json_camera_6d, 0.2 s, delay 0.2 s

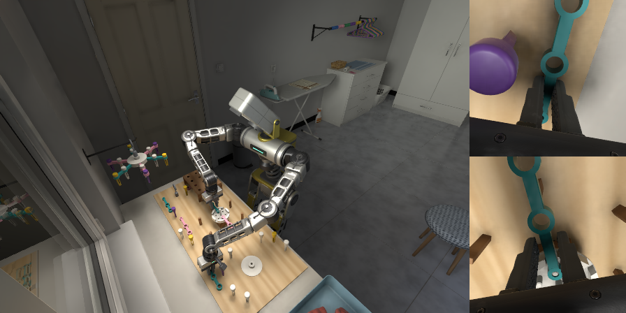R -120 292 1344, 6 81 59, 81 -38 45, 23. L -116 552 1100, -4 84 54, -83 26 -48, 11. Base. Camera 1113, -6 -80 -59
{"right": {"position": [-0.120, 0.292, 1.344], "rotation": [-0.585, -0.452, 0.674, 0.809, -0.382, 0.446], "gripper": 0.023}, "left": {"position": [-0.116, 0.552, 1.100], "rotation": [0.549, 0.470, -0.691, -0.834, 0.265, -0.483], "gripper": 0.011}, "base": [0.000, 0.000, 0.000]}

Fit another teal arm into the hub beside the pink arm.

{"right": {"position": [-0.132, 0.274, 1.326], "rotation": [-0.582, -0.453, 0.676, 0.812, -0.380, 0.444], "gripper": 0.023}, "left": {"position": [-0.118, 0.522, 1.085], "rotation": [0.500, 0.490, -0.714, -0.865, 0.237, -0.443], "gripper": 0.000}, "base": [0.000, 0.000, 0.000]}
